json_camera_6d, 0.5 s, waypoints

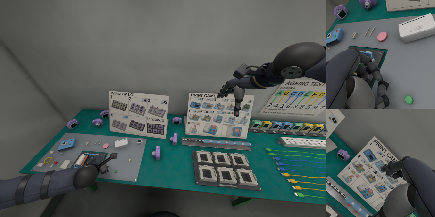R 261 -20 439, 0 76 65, -11 -64 76, 96, tips 15 -12 123, 21 106 124, 4 106 125, -13 107 122, -28 104 102. L -308 315 585, 9 70 70, 64 50 -59, 1, tips 17 -34 107, 19 -57 108, 7 -43 64, -10 -41 57, -22 -41 52. Base. Camera 657, 0 -76 -65
{"right": {"position": [0.261, -0.020, 0.439], "rotation": [-0.994, 0.072, -0.084, -0.110, -0.645, 0.756], "gripper": 0.096, "thumb": [0.015, -0.012, 0.123], "index": [0.021, 0.106, 0.124], "middle": [0.004, 0.106, 0.125], "ring": [-0.013, 0.107, 0.122], "little": [-0.028, 0.104, 0.102]}, "left": {"position": [-0.308, 0.315, 0.585], "rotation": [0.767, -0.501, 0.401, 0.635, 0.504, -0.585], "gripper": 0.001, "thumb": [0.017, -0.034, 0.107], "index": [0.019, -0.057, 0.108], "middle": [0.007, -0.043, 0.064], "ring": [-0.010, -0.041, 0.057], "little": [-0.022, -0.041, 0.052]}, "base": [0.000, 0.000, 0.000]}

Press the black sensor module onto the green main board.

{"right": {"position": [0.261, -0.020, 0.439], "rotation": [-0.994, 0.071, -0.084, -0.110, -0.644, 0.757], "gripper": 0.096, "thumb": [0.015, -0.012, 0.123], "index": [0.021, 0.106, 0.124], "middle": [0.004, 0.106, 0.125], "ring": [-0.013, 0.107, 0.122], "little": [-0.028, 0.104, 0.102]}, "left": {"position": [-0.325, 0.289, 0.575], "rotation": [0.761, -0.504, 0.409, 0.643, 0.500, -0.580], "gripper": 0.000, "thumb": [0.018, -0.040, 0.104], "index": [0.019, -0.053, 0.105], "middle": [0.007, -0.045, 0.062], "ring": [-0.010, -0.043, 0.056], "little": [-0.021, -0.041, 0.052]}, "base": [0.000, 0.000, 0.000]}
